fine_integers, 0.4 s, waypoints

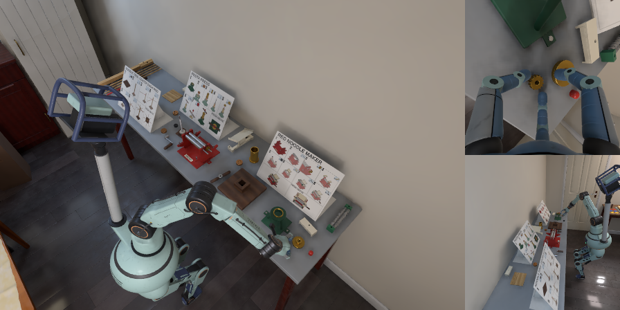R 399 -482 29, 57 -1 -82, 40 -87 29, 45, tips 0 -30 147, 27 15 146, -27 16 147. Base. Camera -186 -750 1396, 44 48 -76, 72 -69 -2
39899,-48184,2906,27596,7171,8594,4533,0,-3034,14688,2690,1514,14642,-2659,1552,14653,0,0,0

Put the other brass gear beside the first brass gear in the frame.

40684,-48230,1807,27571,7157,8609,4571,0,-3032,14691,2615,1521,14619,-2713,1544,14648,8,20,0
